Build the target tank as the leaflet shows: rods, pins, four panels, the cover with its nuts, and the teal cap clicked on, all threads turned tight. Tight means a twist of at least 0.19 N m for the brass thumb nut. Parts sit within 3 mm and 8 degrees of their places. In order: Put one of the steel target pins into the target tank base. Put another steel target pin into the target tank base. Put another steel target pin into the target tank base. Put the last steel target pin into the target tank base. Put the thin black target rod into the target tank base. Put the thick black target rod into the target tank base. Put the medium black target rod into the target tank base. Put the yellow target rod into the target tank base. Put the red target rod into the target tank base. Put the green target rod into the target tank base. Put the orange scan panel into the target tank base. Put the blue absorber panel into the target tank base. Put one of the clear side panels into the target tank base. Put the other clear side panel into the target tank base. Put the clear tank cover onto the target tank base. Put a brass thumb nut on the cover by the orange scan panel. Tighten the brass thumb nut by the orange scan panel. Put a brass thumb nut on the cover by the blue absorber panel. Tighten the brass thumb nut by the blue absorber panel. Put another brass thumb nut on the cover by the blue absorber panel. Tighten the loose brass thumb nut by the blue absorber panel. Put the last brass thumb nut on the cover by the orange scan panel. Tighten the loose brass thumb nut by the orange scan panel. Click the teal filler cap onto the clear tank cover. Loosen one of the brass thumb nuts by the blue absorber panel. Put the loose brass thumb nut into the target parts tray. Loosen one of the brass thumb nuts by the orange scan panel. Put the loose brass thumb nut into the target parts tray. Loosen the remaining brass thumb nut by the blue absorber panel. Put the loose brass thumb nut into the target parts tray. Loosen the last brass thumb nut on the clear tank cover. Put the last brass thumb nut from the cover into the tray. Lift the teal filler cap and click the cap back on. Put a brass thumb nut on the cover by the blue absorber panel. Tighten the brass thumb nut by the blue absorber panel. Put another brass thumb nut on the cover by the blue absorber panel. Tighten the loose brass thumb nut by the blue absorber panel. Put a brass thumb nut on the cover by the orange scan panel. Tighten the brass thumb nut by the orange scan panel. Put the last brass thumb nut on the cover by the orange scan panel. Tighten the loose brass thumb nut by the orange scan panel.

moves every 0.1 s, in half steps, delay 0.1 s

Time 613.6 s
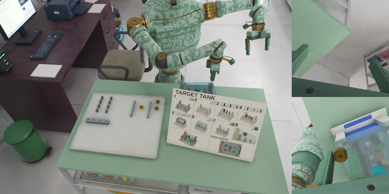C547 R578734495498600500482499402024e508695497 L644710520510592463596500528110e664675607

R498522499
R498512499
hold
hold
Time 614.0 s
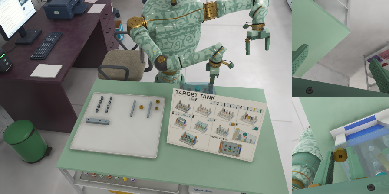C547 R578739495499600501482501402024e507700497 L644710520510592462596500528110e664675607

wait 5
R498502499
R500504500
R500504500
R498502499498508499500
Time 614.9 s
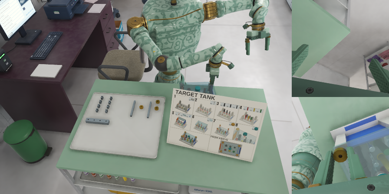C547 R578740495499600501483501402024e507700498 L644710520510592462596500528110e664675607

R499502497498546499500
R499502497500586500500
R499502497500606500500
R498502499500612500500
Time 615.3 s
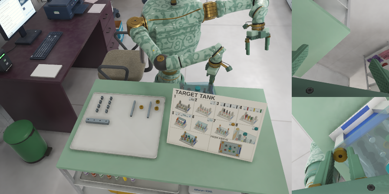C547 R578740495500600500444500417024e506698497 L643709520510592462596500528110e664675607

R498502499500612500500
R498502499500610500500e498478495
R498502499500610500500
R498502499500610500500
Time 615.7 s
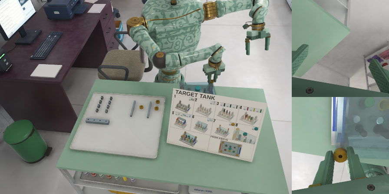C547 R577740495500600499401500485023e505692495 L644709520510592462596500528110e664675607

R500502500500610500500
R500502500500610500500
R500500500501610498500
R500500500501610498500
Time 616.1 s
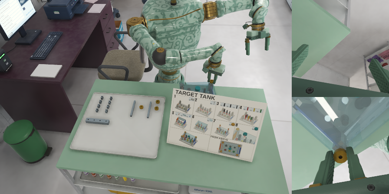C547 R577740495499600497422501563022e505685494 L643710520510592463596500528110e664675607

R500500500501608498500
R502500501500608500500
R503500499500610500500
R503500499498612499500
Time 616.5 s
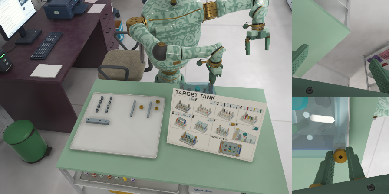C547 R577740495498600497492502600022e506678494 L643709520511592462596500528110e664675607

R501500498498612499500
R501500498499610497500
R501500498498610499500
R502500496498610499500
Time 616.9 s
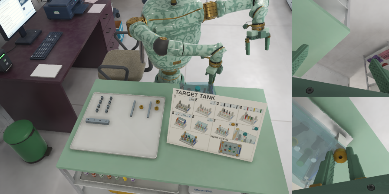C547 R577740495497600498568503574022e507671496 L644709520511592462596500528110e664675607

R502500496498610499500
R502500496498608499500
R502500496498608499500
R500500496498608499500e503480508
